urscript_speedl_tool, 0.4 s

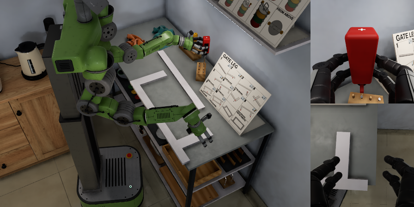R 226 1303 991, 32 93 19, 50 0 -86, 90, tips 19 -53 147, 18 53 147, -18 53 147, -18 -53 146. L 313 1234 1646, 97 24 -5, -5 0 -100, 34, tips 19 24 145, 18 -26 145, -18 -26 145, -18 25 145. Base. Camera 1463, -1 73 68, 100 1 0

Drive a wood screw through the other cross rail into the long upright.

speedl(in_tool([0.000, 0.000, 0.000, 0.00, 0.00, 0.00]), a=5) # right
rq_move(73) # right
set_thumb([0.000, 0.000, 0.000]) # right
set_index([0.000, 0.000, 0.000]) # right
set_middle([0.000, 0.000, 0.000]) # right
set_ring([0.000, 0.000, 0.000]) # right
speedl(in_tool([-0.019, 0.000, 0.004, 0.00, 0.00, 0.00]), a=5) # left
rq_move(216) # left
set_thumb([0.000, 0.000, 0.000]) # left
set_index([0.000, 0.000, 0.000]) # left
set_middle([0.000, 0.000, 0.000]) # left
set_ring([0.000, 0.000, 0.000]) # left
set_base([0.000, 0.000, 0.000])
